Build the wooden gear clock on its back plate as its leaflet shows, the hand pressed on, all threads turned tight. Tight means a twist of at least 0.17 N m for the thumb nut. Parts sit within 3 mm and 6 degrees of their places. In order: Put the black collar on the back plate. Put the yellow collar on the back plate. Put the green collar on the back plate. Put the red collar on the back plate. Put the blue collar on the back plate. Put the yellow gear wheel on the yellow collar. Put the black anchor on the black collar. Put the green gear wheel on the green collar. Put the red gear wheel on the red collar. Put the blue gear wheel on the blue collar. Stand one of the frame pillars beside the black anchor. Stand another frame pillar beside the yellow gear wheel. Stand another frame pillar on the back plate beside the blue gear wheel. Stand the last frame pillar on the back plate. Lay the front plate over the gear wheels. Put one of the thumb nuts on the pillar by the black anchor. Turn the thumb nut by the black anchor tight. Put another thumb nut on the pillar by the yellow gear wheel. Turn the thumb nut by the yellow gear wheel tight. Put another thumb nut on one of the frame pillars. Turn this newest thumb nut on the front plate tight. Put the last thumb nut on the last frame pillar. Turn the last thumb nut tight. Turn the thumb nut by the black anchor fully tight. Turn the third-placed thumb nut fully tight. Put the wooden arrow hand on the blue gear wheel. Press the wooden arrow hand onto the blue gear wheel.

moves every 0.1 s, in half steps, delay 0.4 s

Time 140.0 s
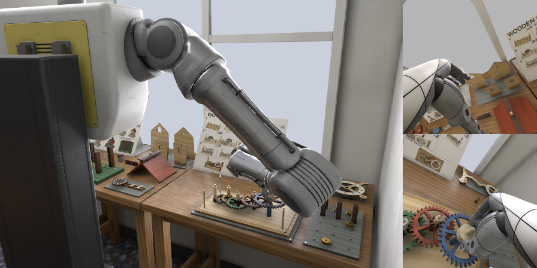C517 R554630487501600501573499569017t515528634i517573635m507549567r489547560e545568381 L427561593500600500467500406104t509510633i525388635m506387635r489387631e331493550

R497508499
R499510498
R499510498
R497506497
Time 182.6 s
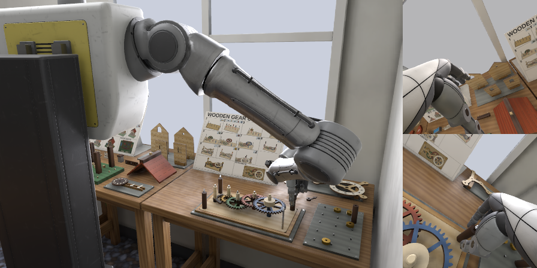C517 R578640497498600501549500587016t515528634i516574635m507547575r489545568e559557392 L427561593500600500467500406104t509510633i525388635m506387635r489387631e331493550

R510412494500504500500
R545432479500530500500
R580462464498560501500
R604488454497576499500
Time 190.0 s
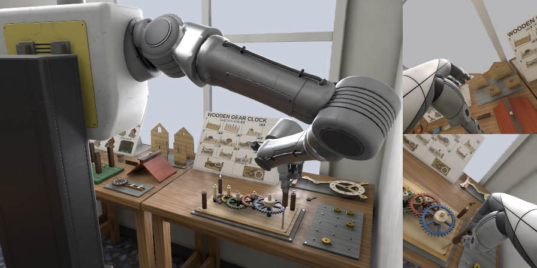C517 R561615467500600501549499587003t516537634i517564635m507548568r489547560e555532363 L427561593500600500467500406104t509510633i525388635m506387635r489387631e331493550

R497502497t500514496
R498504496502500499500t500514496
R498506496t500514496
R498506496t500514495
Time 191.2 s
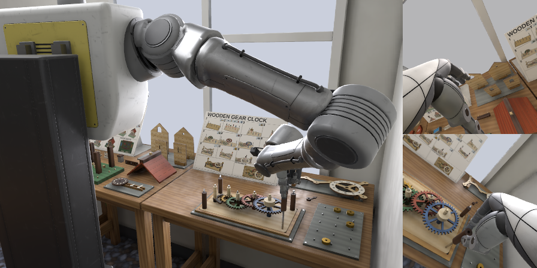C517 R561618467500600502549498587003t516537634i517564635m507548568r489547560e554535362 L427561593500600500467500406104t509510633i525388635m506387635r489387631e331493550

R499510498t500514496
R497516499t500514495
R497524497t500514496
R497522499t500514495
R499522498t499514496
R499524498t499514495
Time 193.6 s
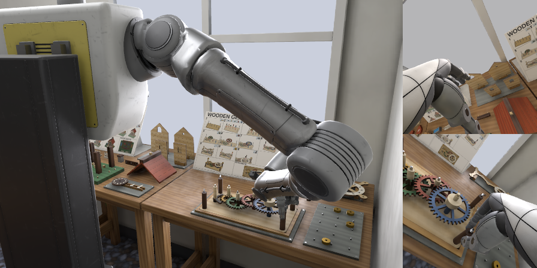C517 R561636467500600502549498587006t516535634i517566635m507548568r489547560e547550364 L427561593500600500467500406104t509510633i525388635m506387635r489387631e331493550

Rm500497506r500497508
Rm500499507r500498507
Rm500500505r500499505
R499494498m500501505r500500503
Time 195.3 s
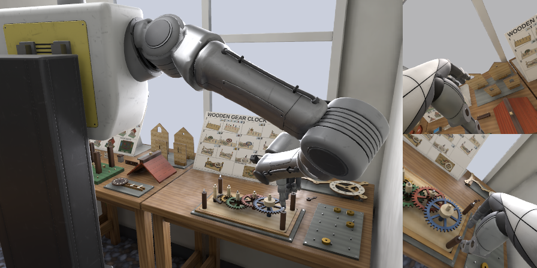C517 R561623467500600502549498587016t515528634i516574636m506546580r489543571e552540362 L427561593500600500467500406104t509510633i525388635m506387635r489387631e331493550

Ri506516497m501547519
Rm502527502
Rm502511499
hold
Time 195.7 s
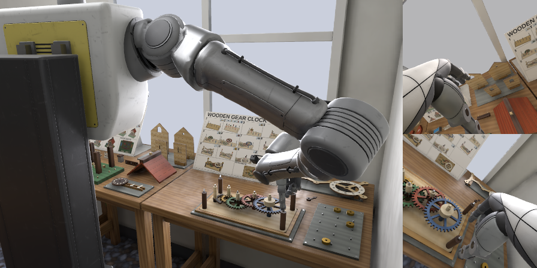C517 R561623467500600502549498587068t511503636i521602637m505571626r489543571e552540362 L427561593500600500467500406104t509510633i525388635m506387635r489387631e331493550

R505494507500498500500t501505500i501498500m500493500
R519486525500496500500t501508500i501495500m500487500e532480530
R536476546500494500500t502511501i500492500m500487501
R552468563500490500500t502510500i500495498m500490500
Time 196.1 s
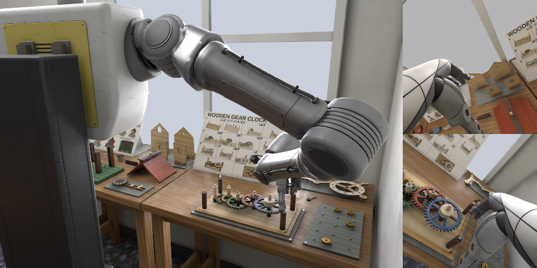C517 R561623467500600502549498587103t509490633i525611635m506611635r489543571e552540362 L427561593500600500467500406104t509510633i525388635m506387635r489387631e331493550

R561462574498488501500t502511500i500497498m500491500
R570454584497486499500t502511500i500496499m500490500
R572452589499486498500t502511500i500493500m500489500
R573450591500486500500t502511500i500490500m500489500
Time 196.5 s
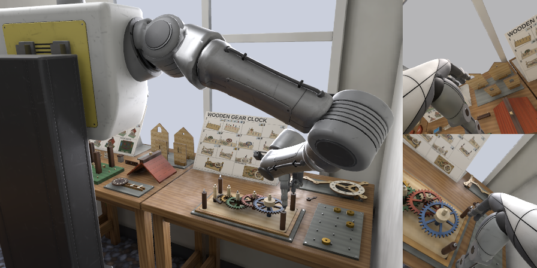C517 R566620473500600502546499589085t510500634i525602637m506599635r489543571e560535370 L427561593500600500467500406104t509510633i525388635m506387635r489387631e331493550

R573450591500486500500t502511500i500489500m500489500
R574450590499486498500t502510500i500489500m500489500
R574452590499486498500t501509500i500489500m500495500
R573452591500486500500t501508500i500489500m500495500
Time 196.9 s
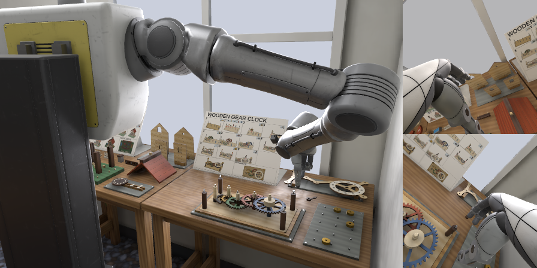C517 R581612491500600500537500593062t512513634i525596636m506587635r489543571e571525388 L427561593500600500467500406104t509510633i525388635m507387635r489387631e331493550

R573450591502486499500t500501500i500489500
R573450591501486497500t500502500i500495500
R573450591501486497500t500498500i500499500
R570452590502484499500t500504499i500499499m500497499r500500499
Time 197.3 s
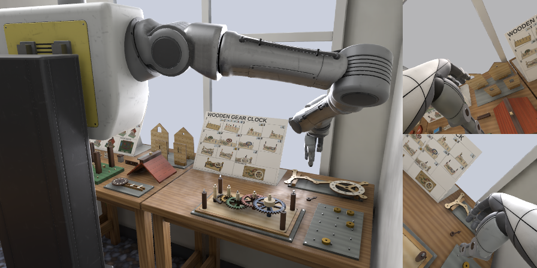C517 R596603510500600499527501596038t514525634i525582636m506576635r489543571e577519407 L427561593500600500467500406104t509510633i525388635m506387635r489387631e331493550

R565456583500486500500t500499500i500498500m500499500r500500501
R556462572499488498500i500499500
R544468558501492497500t500504500i500498500m500498500r500500499
R530476542501494497500t501511498i500495499m500495498r500500497
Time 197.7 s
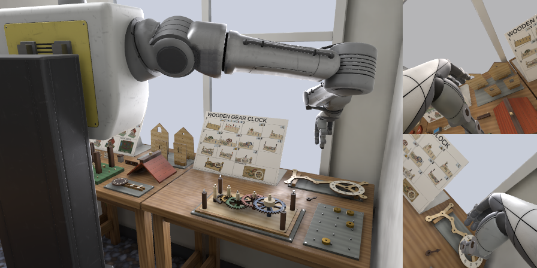C517 R612594529500600500517500599031t515526634i525575636m506573635r489543571e578520428 L427561593500600500467500406104t509510633i525388635m506387635r489387631e331493550

R518484523499496498500t500501500i500499500m500501500r500500499
R506490508t500498501r500500501
hold
R497498497501500497500
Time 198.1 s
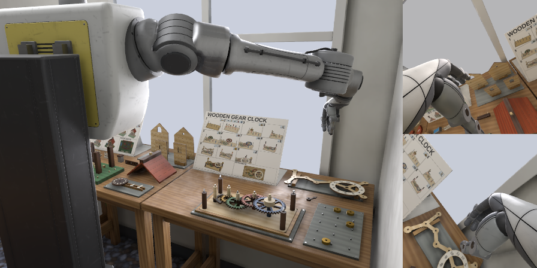C517 R623587544499600500509500600027t515529634i525573635m506571635r489543571e574522448 L427561593500600500467500406104t509510633i525388635m506387635r489387631e331493550

hold
hold
R495500498 L497502499
R495508498e496512512 L497510499e505514502
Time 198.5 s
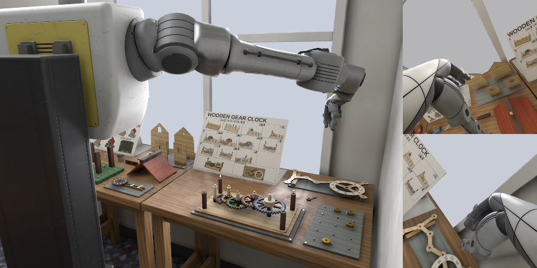C517 R625586546500600500508500600027t515529634i525572635m506573635r489543571e573522451 L427561593500600500467500406104t509510633i525388635m506387635r489387631e331493550

R495520498e496524512 L497522499e505526502
R497532497e495536515 L497534499e504536500
R497542499e494544516 L497544499e505544502
R497544499e495546515 L497546499e503546503
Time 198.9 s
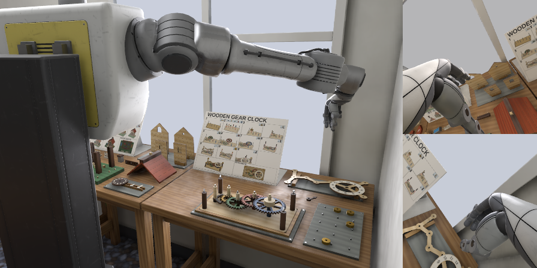C517 R625587546500600500508500600027t515529634i525572635m506573635r489544571e573523451 L427562593500600500467500406104t509510633i525388635m506387635r489387631e331494550

R495546498e495548513 L497548497e504548500
R495534498e496542510 L497536497e503542501
R495530498e496538512 L497532497e503538503
R497530497e496538512 L495532498e505538502
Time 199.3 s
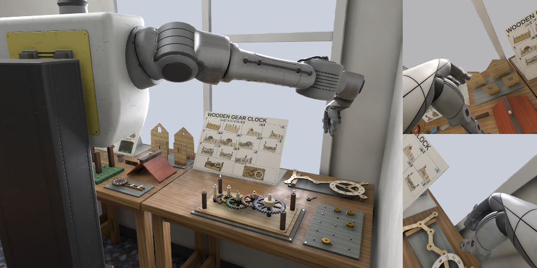C517 R625595546500600500508500600027t515529634i525572635m506573635r489544571e573531452 L427569593500600500467500406104t509510633i525388635m506387635r489387631e331502550

R497534497e496540512 L497536499e505540502
R497534497e496540512 L497536499e505540502
R497534497e496538512 L497536499e505540502
R497530497e496536512 L497532499e503536503
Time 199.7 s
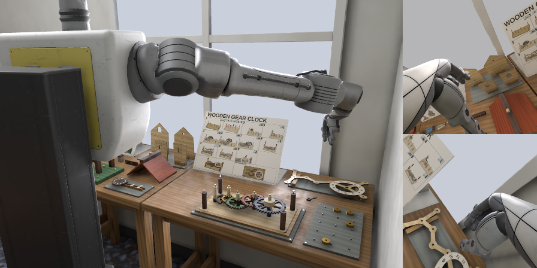C517 R625604546500600500508500600027t515529634i525572635m506573635r489544571e573539452 L427578593500600500467500406104t509510633i525388635m506387635r489387631e331510550

R495528498e496536512 L497530499e505534502
R495526498e498534512 L497528497e505532502
R497530497e498536512 L497532497e503536501
R497536497e496542512 L497538499e504542500
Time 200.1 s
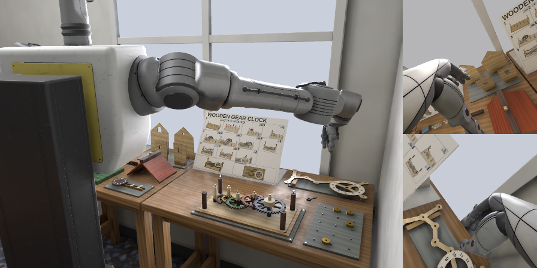C517 R625610546500600500508500600027t515529634i525572635m506573635r489544571e573546452 L427585593500600500467500406104t509510633i525388635m506387635r489387631e331517550

R497532499e496540512 L497536499e505540502
R496534500e496540512 L497536499e505540502
R497534497e496540512 L497536499e504540500
R495534498e496538510 L497534499e503538503
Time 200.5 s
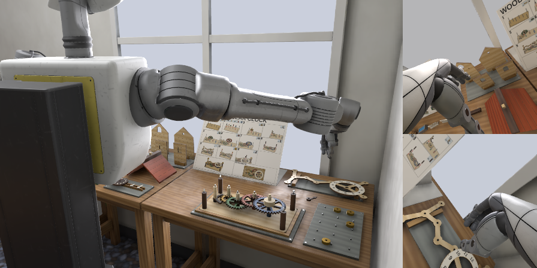C517 R625618546500600500508500600027t515529634i525572635m506573635r489544571e573553451 L427593593500600500467500406104t509510633i525388635m506387635r489387631e331524550

R497530497e496536512 L497532499e504534500
R497528497e498536512 L497530497e503534501
R497522497e499534507 L497526497e504532498
R497512499e499526509 L497516499e503524501
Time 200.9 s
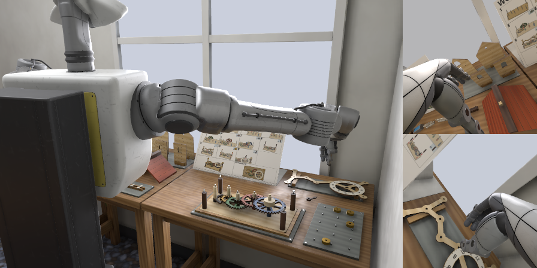C517 R625625546500600500508500600027t515529634i525572635m506573635r489544571e573561452 L427599593500600500467500406104t509510633i525388635m506387635r489387631e331532550

hold
hold
hold
hold
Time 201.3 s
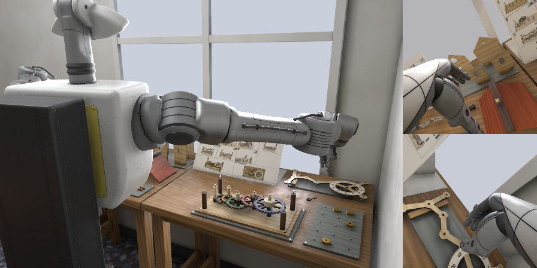C517 R625631546500600500508500600027t515529634i525572635m506573635r489544571e573567451 L427606593500600500467500406104t509510633i525388635m506387635r489387631e331538550

hold
R495518498
R493538499
R493552499
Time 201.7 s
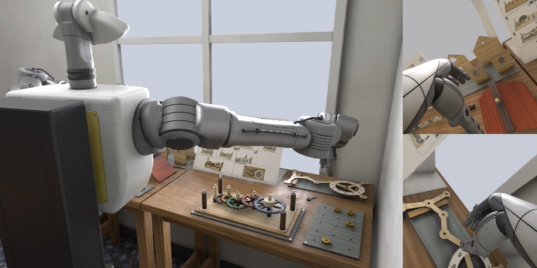C517 R625631546500600500508500600027t515529634i525572635m506573635r489544571e573567451 L427606593500600500467500406104t509510633i525388635m506387635r489387631e331538550

R495552498500500500500
R495544498
R495532498
R495524498
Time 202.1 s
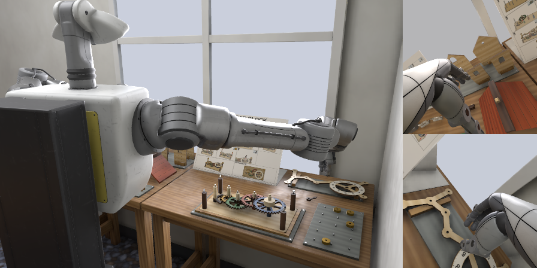C517 R625638546500600500508500600027t515529634i525572635m506573635r489544571e572570453 L427606593500600500467500406104t509510633i525388635m507387635r489387631e331538550

R497520497
R497512499
hold
hold
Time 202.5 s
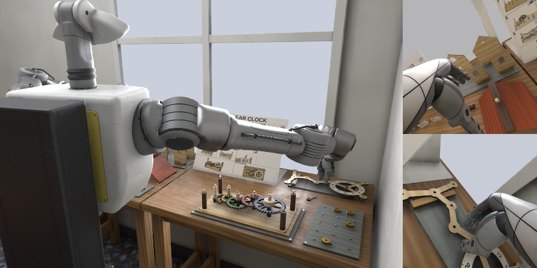C517 R625646546500600500508500600027t515529634i525572635m506573635r489544571e570575455 L427606593500600500467500406104t509510633i525388635m506387635r489387631e331538550

hold
hold
hold
R495494498
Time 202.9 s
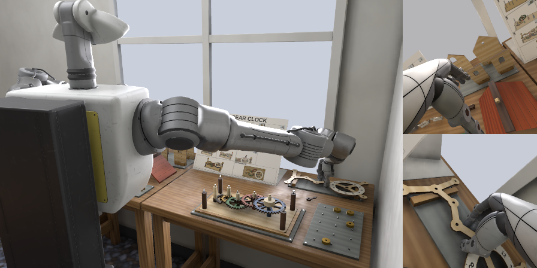C517 R625648546500600500508500600027t515529634i525572635m506573635r489544571e569576457 L427606593500600500467500406104t509510633i525388635m506387635r489387631e331538550

hold
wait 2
Rt501504500i500497500m500497500
Rt501506500i500496500m500495500
Ri500495500
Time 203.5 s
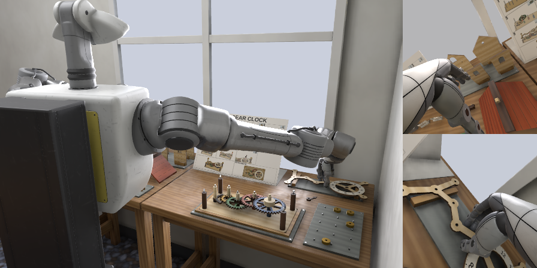C517 R625647546500600500508500600027t515529634i525572635m506573635r489544571e569576456 L427606593500600500467500406104t509510633i525388635m506387635r489387631e331538550

Rt501505500i500495500m500495500
Rt501504500i500495500m500495500
Rt501504500i500495500
R497496497t500502500i500495500m500495500
Rt501510497i499496498m500496498r500500499
Rt502521492i498492496m500492495r500500497
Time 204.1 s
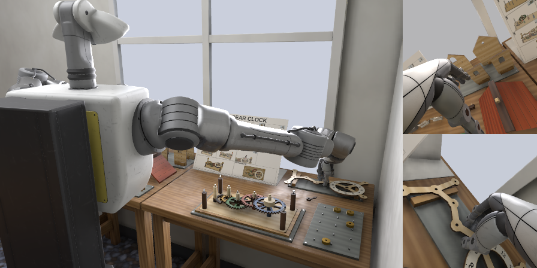C517 R625647546500600500508500600014t516536634i525566635m506566635r489544571e569576456 L427606593500600500467500406104t509510633i525388635m506387635r489387631e331538550

Rt503529487i498488494m500489493
R495492498t503527488i498487495r500500497
R495484498t502526489i498486495m499487494r500500497
R497478497t502525489r500500497
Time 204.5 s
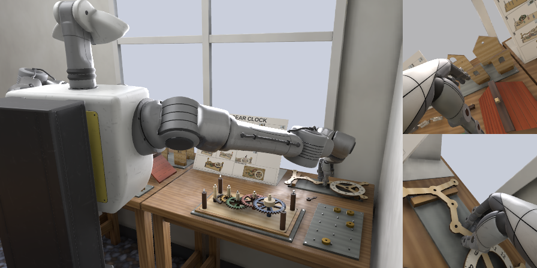C517 R625647546500600500508500600011t516537635i525564635m506564635r489544571e569576456 L427606593500600500467500406104t509510633i525388635m506387635r489387631e331538550

R497478497t502525489r500500497
R497478497t502525489r500501497
R497480497t502525489r500501497
R497486499t502525489r500501497
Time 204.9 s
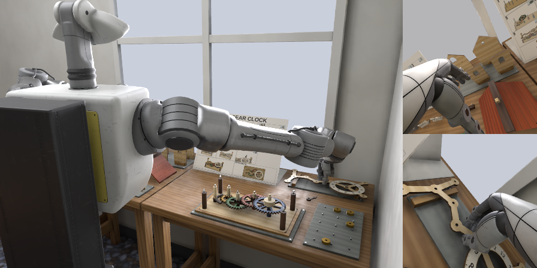C517 R625646546500600500508500600009t517539634i525564635m507565635r489544567e570575455 L427606593500600500467500406104t509510633i525388635m507387635r489387631e331538550

R496492500t502525490
Rt502525490r500501498
R497496497t502525490
Rt502525489r500502499
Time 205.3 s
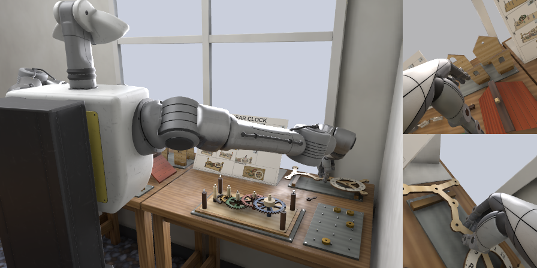C517 R625643546500600500508500600009t517539633i525564635m507564635r489545563e571573454 L427606593500600500467500406104t509510633i525388635m507387635r489387631e331538550

R497492497t502526489 L497496497
R497484497t502526489e496486512 L497488497e503492503
R497474497t502526489e496472512 L497474499e503480503
R496460500t502526489e497462514 L497462499e505466502
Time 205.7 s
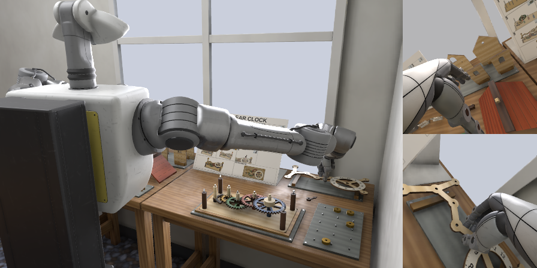C517 R625642546500600500508500600009t517539634i525564635m507564634r489546560e571573454 L427606593500600500467500406104t509510633i525388635m506387635r489387631e331538550

R495452498t502526489e498460510 L497454499e505458502
R495440498t502526489e499452507 L497442499e503452501
R497438497t502526489e497450508 L497442497e503450501
R497444497t502526489e496452512 L497448497e505452502
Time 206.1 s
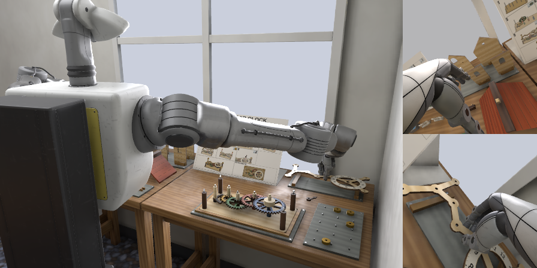C517 R625639546500600500508500600009t517539634i525564635m507564635r489547560e571568454 L427602593500600500467500406104t509510633i525388635m506387635r489387631e331534550

R497448497t502526489e495454513 L497450499e505454502
R497450499t502526489e495454513 L497452499e505456502
R497450499t502526489e496456512 L497454499e505456502
R495456498t502526489e496460512 L497458499e505460502
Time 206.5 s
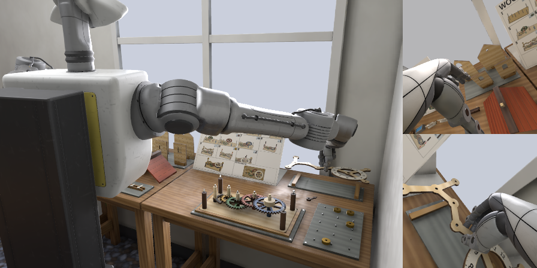C517 R625628546500600500508500600009t517539634i525564635m507564635r489547560e572558453 L427591592500600500467500406104t509510633i525388635m506387635r489387631e331523550

R497454497t502526489e496460510 L497456499e505460502
R497452497t502526489e496460510 L497454497e505460502
R497452497t502526489e496460510 L497456497e503460503
R495456498t502526489e495460513 L497458499e505460502
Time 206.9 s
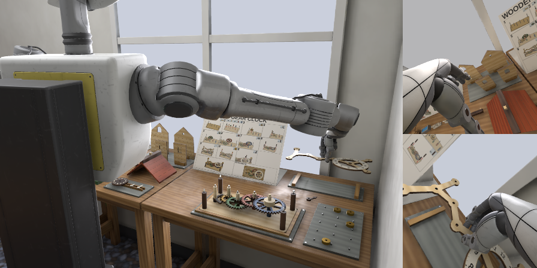C517 R625618546500600500508500600009t517539634i525564635m507564635r489547560e572549453 L427581593500600500467500406104t509510633i525388635m506387635r489387631e331514550

R495456498t502526489e495460513 L497458499e505460502
R495452498t502526489e495458513 L497456499e505460502
R497450497t502526489e495456513 L497452497e505458502
R497454497t502526489e494456516 L497456497e505458502
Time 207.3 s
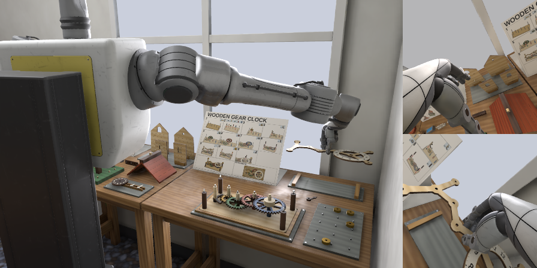C517 R625610546500600500508500600009t517539634i525564635m507564635r489547560e572540453 L427573593500600500467500406104t509510633i525388635m507387635r489387631e331505550

R497464497t502526489e492464518 L497466497e506464504
R495476498t502525489e494478516 L497480499e507478501
Rt502525489
Rt502526490m499488495
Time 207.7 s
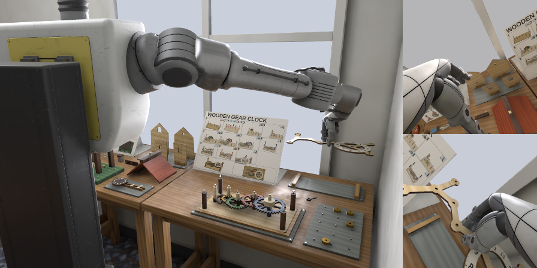C517 R625601546500600500508500600009t517539634i525564635m507564635r489547560e571531453 L427564593500600500467500406104t509510633i525388635m506387635r489387631e331496550

Rt502525490
Rt502525490
Rt502526489
R494496492t502526489
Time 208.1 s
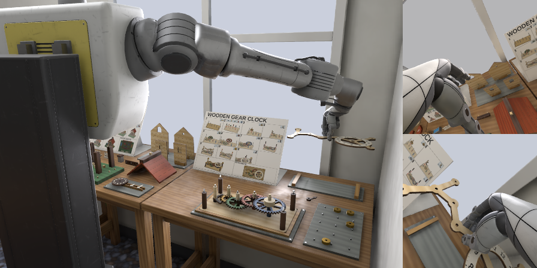C517 R625598546500600500508500600009t517539633i525564635m507564635r489547560e571528454 L427561593500600500467500406104t509510633i525388635m506387635r489387631e331493550

R483504475t501526489
R470514454t501525489
R456524432t501525489
R442528422t501525489
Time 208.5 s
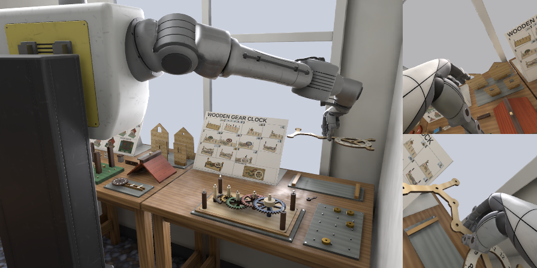C517 R625597546500600500508500600009t517539634i525564635m506564635r489547560e571528453 L427561593500600500467500406104t509510633i525388635m507387635r489387631e331493550

R420532423t501525490
R402532430t501525490
R388530440500500500500t501525490
R384528451t501525490
